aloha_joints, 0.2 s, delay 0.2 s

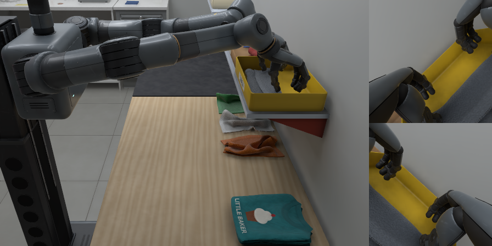R joints 102 48 -91 67 83 -50 41, 798 -145 364, 14 1 -99, 98 12 14, 35, tips 17 20 124, 26 71 125, 6 72 125, -15 72 121. L joints 87 22 -50 51 51 -68 33, 800 24 359, 13 -2 -99, -97 19 -13, 39, tips 17 -16 123, 26 -72 125, 6 -72 125, -15 -72 121. Torso joints 681. Base. Camera 477 -1061 782, 1 86 -51, 100 -1 0
[1.518, 0.392, -0.880, 0.891, 0.893, -1.191, 0.571, 0.41, 0.017, -0.016, 0.123, 0.026, -0.072, 0.125, 0.006, -0.072, 0.125, -0.015, -0.072, 0.121, 1.774, 0.845, -1.591, 1.176, 1.455, -0.880, 0.710, 0.37, 0.017, 0.020, 0.124, 0.026, 0.071, 0.125, 0.006, 0.072, 0.125, -0.015, 0.072, 0.121, 0.681, 0.000, 0.000, 0.000]

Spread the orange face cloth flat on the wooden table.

[1.558, 0.406, -0.857, 0.905, 0.909, -1.245, 0.565, 0.36, 0.017, -0.021, 0.123, 0.025, -0.072, 0.125, 0.006, -0.072, 0.125, -0.014, -0.072, 0.121, 1.832, 0.864, -1.596, 1.182, 1.505, -0.921, 0.687, 0.36, 0.017, 0.021, 0.124, 0.025, 0.072, 0.125, 0.006, 0.073, 0.125, -0.014, 0.072, 0.121, 0.681, 0.000, 0.000, 0.000]
